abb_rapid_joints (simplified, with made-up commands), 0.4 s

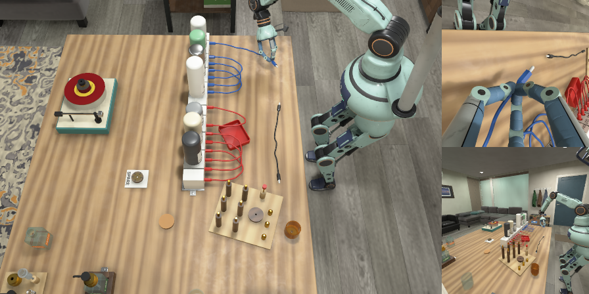R joints 34 52 88 -154 -73 76, 377 -164 82, -25 62 -75, 66 67 34, 0, tips 0 -6 145, 3 3 142, -7 7 147. Torso joints 285. Base. Camera 608 1108 1469, 0 -50 -87, -100 0 0
MoveAbsJ [34.1,52.3,88.0,-153.5,-73.1,75.5], v10, fine, tool0;
g_MoveTo 0.0;
Set_thumb [0.0,-6.2,145.2];
Set_index [3.1,3.3,141.8];
Set_middle [-7.2,6.6,147.2];
Set_torso [285.2];
Set_base [0.0,0.0,0.0];

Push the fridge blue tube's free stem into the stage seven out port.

MoveAbsJ [34.3,52.2,87.9,-153.0,-73.1,76.0], v10, fine, tool0;
Set_thumb [0.0,6.1,137.4];
Set_index [-2.5,-1.4,138.0];
Set_middle [6.7,-3.3,136.1];
Set_base [0.1,0.0,0.0];
